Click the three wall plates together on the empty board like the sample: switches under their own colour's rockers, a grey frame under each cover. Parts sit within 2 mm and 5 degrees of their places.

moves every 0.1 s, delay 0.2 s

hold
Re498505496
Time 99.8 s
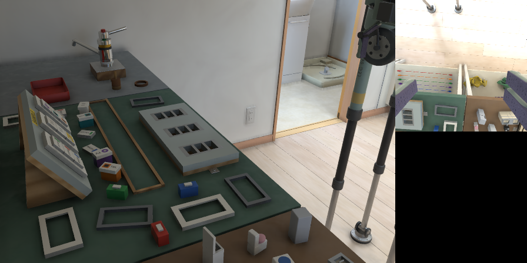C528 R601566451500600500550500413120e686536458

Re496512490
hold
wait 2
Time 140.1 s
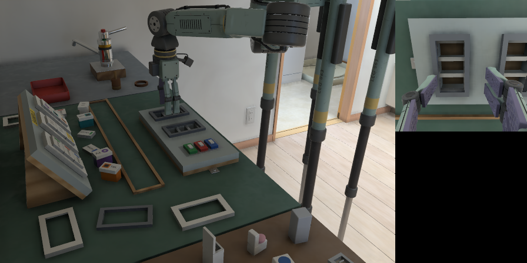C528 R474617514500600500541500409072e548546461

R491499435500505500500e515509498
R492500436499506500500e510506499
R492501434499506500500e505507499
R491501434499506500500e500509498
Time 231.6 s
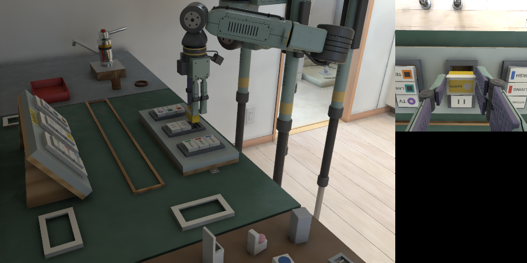C528 R496611499500600500543500410043e585565494

R500503500
R500506500
R500510500
R500514500
R500517500
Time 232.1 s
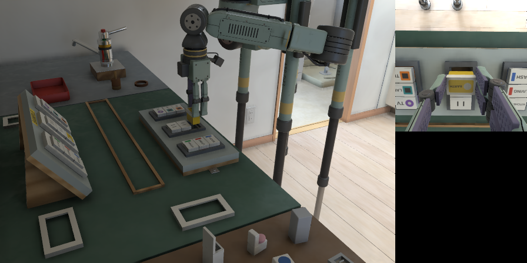C528 R496612499500600500543500410043e585566494

R500517500
R500517500
R500516500
R500512500
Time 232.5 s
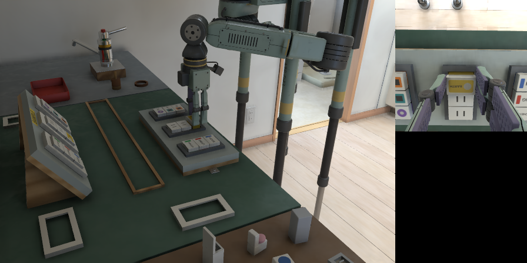C528 R496619499500600500543500410043e586570494

R500514500
hold
hold
R500507500
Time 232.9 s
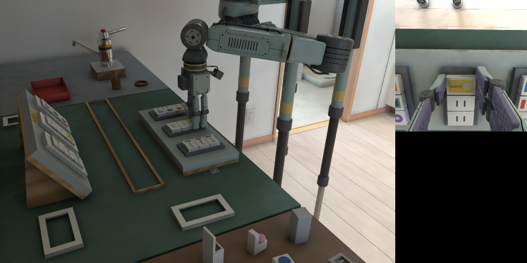C528 R496622499500600500543500410043e586572494

R500502500500501500510
R500500500e501496501
R500499500500500500500
hold
hold
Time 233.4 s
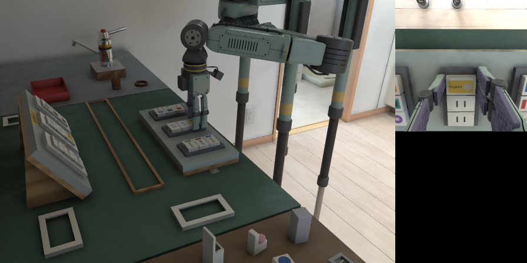C528 R496622499500600500542500409050e586572494

R500498500
R500496500
R500493500
R500490499
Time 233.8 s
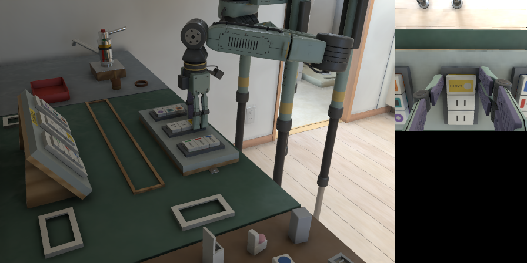C528 R496621499500600500542500409053e586571494

R500489493
R501489484500500500505
R502492469
R502495455500500500513
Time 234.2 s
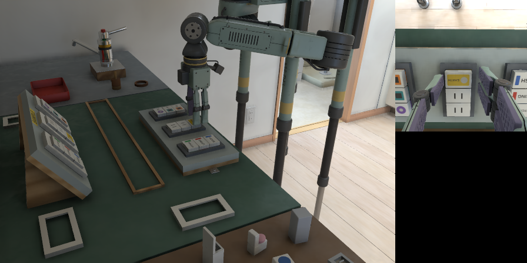C528 R496617497500600500543500410053e586569494

R503498443500501500500e495500497
R503500438500501500509e493499495
R503500435e488498492
R503501434499501500512e485499490
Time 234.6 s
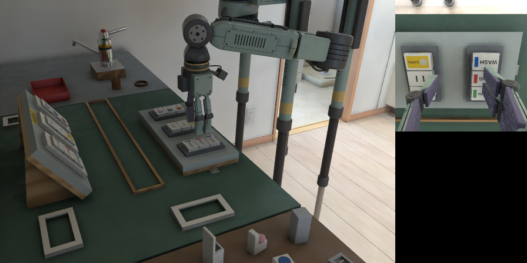C528 R498615476500600501542501409067e585569494

R504503432e481500488
R504504432499501500506e478500487
R503507434e474499486
R503510434e470501485
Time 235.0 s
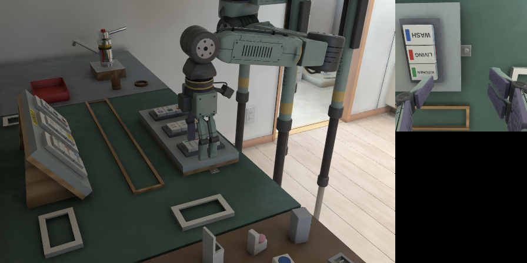C528 R499615447500600502541502409083e578569489

R503512440e469502486
R502512450
R501508464
R501505478498501500500
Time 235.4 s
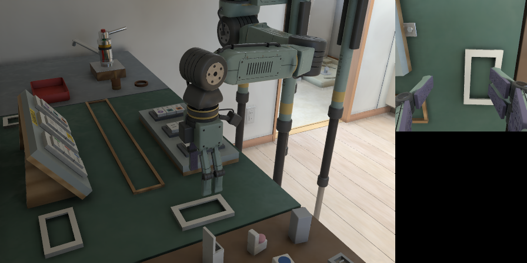C528 R500620420500600502540502409083e565570483

R500503489
hold
hold
hold
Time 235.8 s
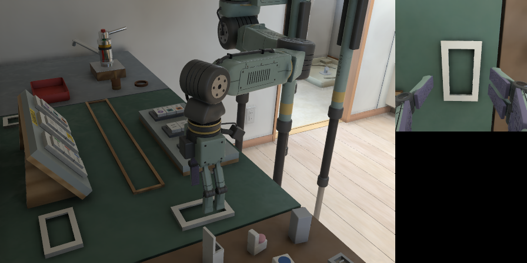C528 R501622411500600501540501408083e558571480

hold
hold
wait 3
R499504500
R498509500
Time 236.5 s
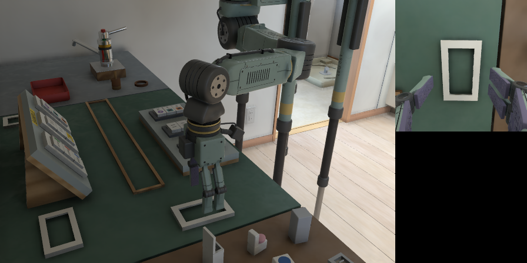C528 R501622411500600500540500408083e558571480

R498516500
R500520500
R500518500
R500512500499500500474e503502501
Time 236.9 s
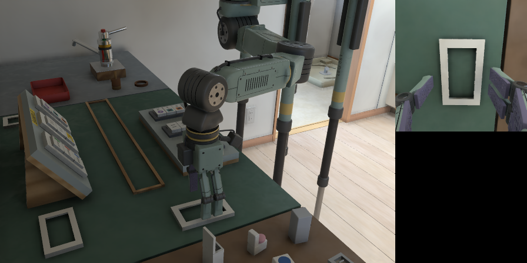C528 R500627411500600501540500408083e557573480

R500506500
R501502500500500500500
R500501500
hold
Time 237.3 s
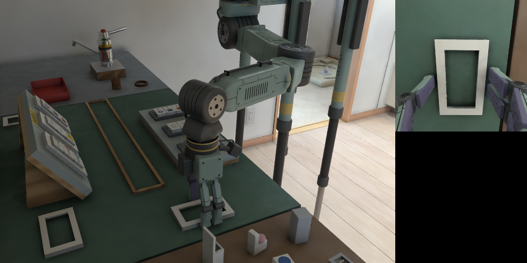C528 R500631411500600500540500408077e558575480

hold
hold
hold
hold
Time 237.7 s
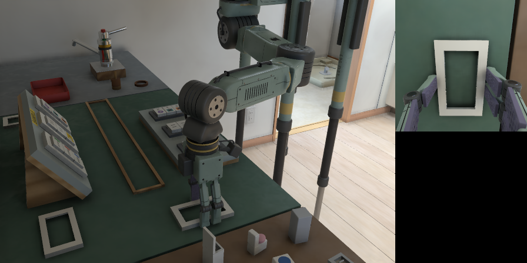C528 R500632411500600500540500408069e558575480

R500495507
R500488515
R500477528
R500470540501499500500
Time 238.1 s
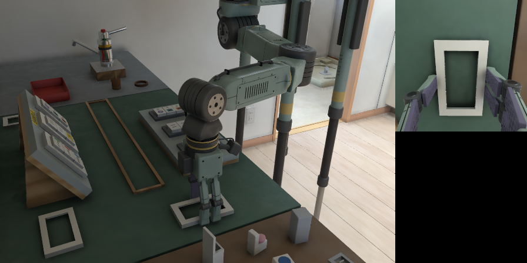C528 R500630413500600500539500408069e559575481

R500472550e529487513
R500479557501499500500
R500488559
R500495560502499500500e523501513
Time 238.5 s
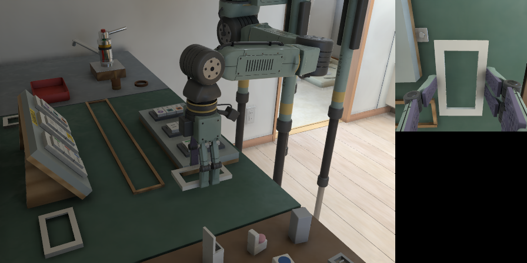C528 R500619432500600499540499409069e570570485

R500500557502498500500e519500512
R499502555e517502511
R499503544e512503508
R500504531
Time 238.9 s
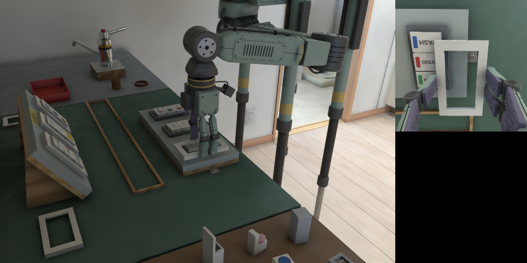C528 R500617457500600499542499409069e582570491

R500505517
R500502507
R500501502
hold
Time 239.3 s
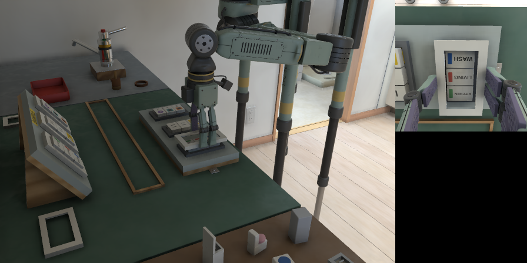C528 R500618469500600500542500409069e586571494

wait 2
R500502500
R500504500500499500500
R500506500
R500507500
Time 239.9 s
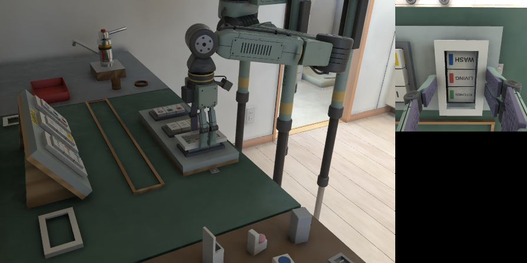C528 R500618469500600500542500409069e586571494

R500506500
R500504500
R500502500
hold
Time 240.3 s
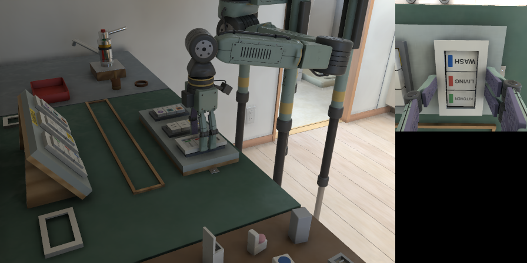C528 R500621469500600500543500410069e586573494

hold
R500502500
R500505500
R500509500
R500513500
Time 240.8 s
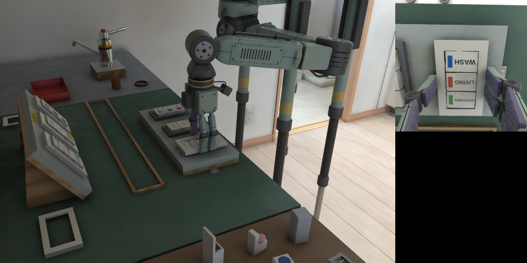C528 R500622469500600500543500410069e586574494

R500511500
R500512500
hold
hold
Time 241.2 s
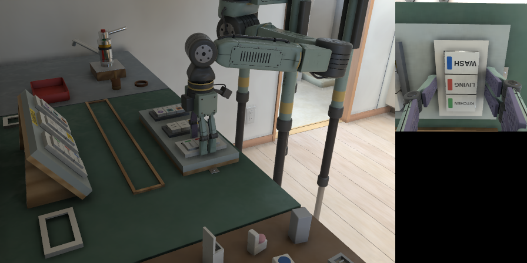C528 R500624469500600500543500410069e586575494

R500506500
R500500500
R500491500
R500482501
R497481506e498485499
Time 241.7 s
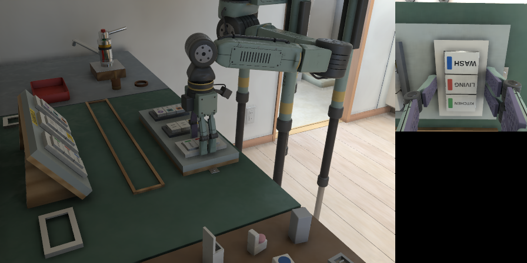C528 R500624469500600500543500410069e586575494

R493486514
R486491527
R481494539
R480499543e486496491
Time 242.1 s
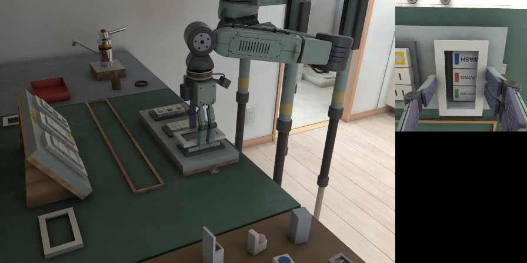C528 R499617472500600500543500410069e585570494

R480503542e484496490
R485507531e487499492
R491509519e492503495
R496506509e496502498
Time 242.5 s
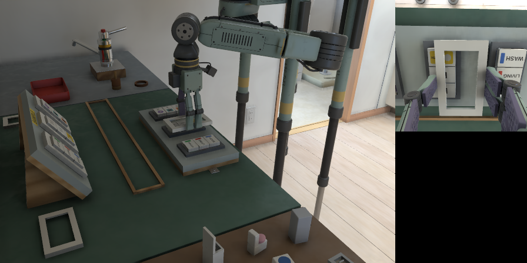C528 R490616490500600499543499410069e579568490

hold
hold
hold
R500500500500501500500
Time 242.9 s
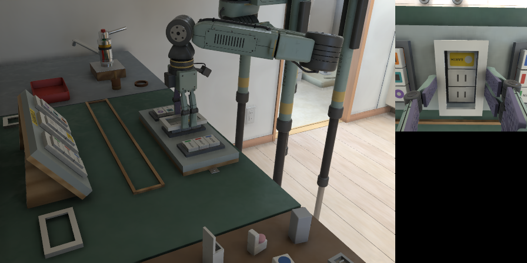C528 R488618495500600500543500410069e577569488

hold
hold
R500501500
R500502500
R500504500
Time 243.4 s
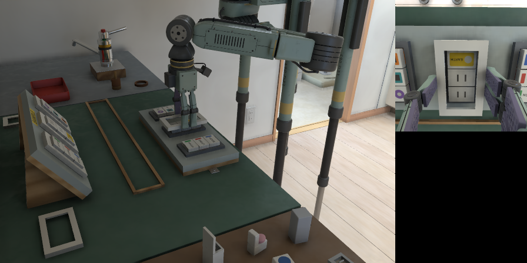C528 R488618495500600500542500409069e577569489

R500506500
R500507500
R500506500
R500504500
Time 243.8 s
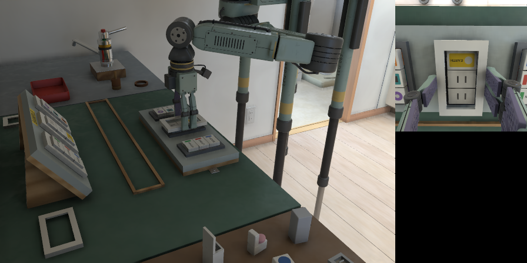C528 R488620495500600500542500409069e577570488

hold
hold
R501500499
R501498499
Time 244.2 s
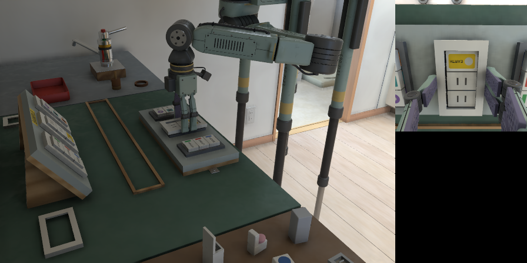C528 R488621495500600500542500409069e577570488

hold
R500500500
R500503500
R500503500
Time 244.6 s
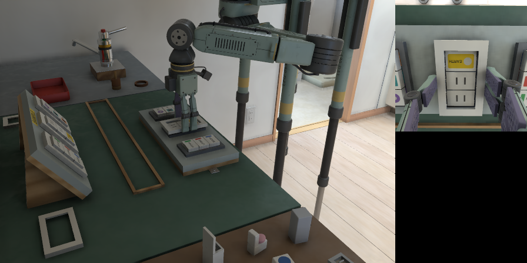C528 R488621495500600500542500409069e577570489

R500502500
hold
hold
hold
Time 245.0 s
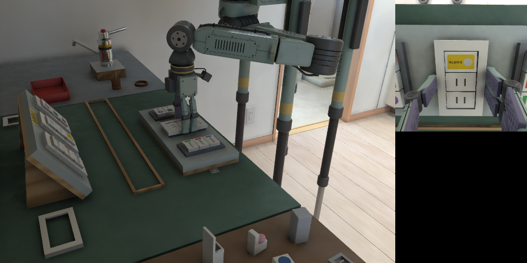C528 R488622495500600500542500409069e577571489

R500502500
R500504500
R500508500
R500510500
R500509500
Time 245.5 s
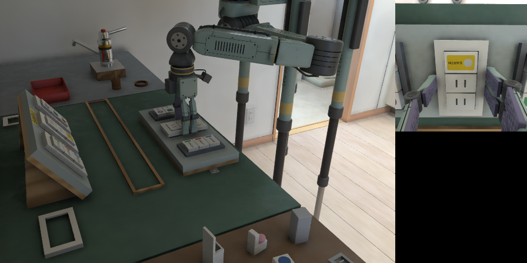C528 R488623495500600500542500409069e577571489

R500511500
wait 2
R500506500
R500500500
R500491500
